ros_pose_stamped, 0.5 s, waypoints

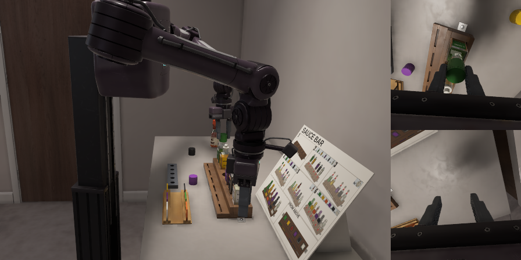R 387 -377 1057, 0 0 -100, -15 -99 0, 50. L 326 276 1021, 4 -11 -99, 92 38 0, 31. Base. Camera 336 -1091 1432, -9 96 -27, 99 10 3
right_pose: {position: {x: 0.3867, y: -0.3769, z: 1.0569}, orientation: {x: 0.997, y: -0.075, z: -0.001, w: 0.001}}
right_gripper: {position: 0.0503}
left_pose: {position: {x: 0.3258, y: 0.2759, z: 1.0207}, orientation: {x: 0.555, y: 0.830, z: -0.035, w: 0.050}}
left_gripper: {position: 0.0307}
base: {forward: 0.0000, left: 0.0000, turn_left: 0.000}

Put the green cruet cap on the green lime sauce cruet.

right_pose: {position: {x: 0.3864, y: -0.3773, z: 1.0570}, orientation: {x: 0.997, y: -0.075, z: -0.001, w: 0.001}}
left_pose: {position: {x: 0.3251, y: 0.2752, z: 1.0138}, orientation: {x: 0.156, y: 0.986, z: -0.009, w: 0.062}}
left_gripper: {position: 0.0010}
